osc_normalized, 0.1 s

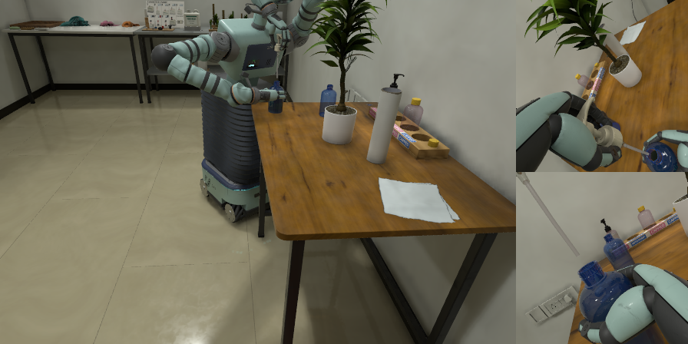R 424 -104 801, -47 86 -21, 87 48 1, 33, tips 16 17 103, 20 64 103, 5 62 105. L 433 -121 986, 0 0 -100, -94 -33 0, 22, tips 13 -22 104, 20 -57 105, 5 -57 105. Base. Camera 1445 -951 1180, -70 52 -49, 58 81 2

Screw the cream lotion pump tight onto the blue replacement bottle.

[0.000, 0.000, 0.000, 0.000, 0.000, 0.000, 0.54, 0.000, 0.000, 0.000, 0.000, 0.000, 0.000, 0.000, 0.000, 0.000, 0.007, -0.002, -0.050, 0.000, 0.000, 0.000, 0.83, 0.000, 0.000, 0.000, 0.000, 0.000, 0.000, 0.000, 0.000, 0.000, 0.000, 0.000, 0.000]
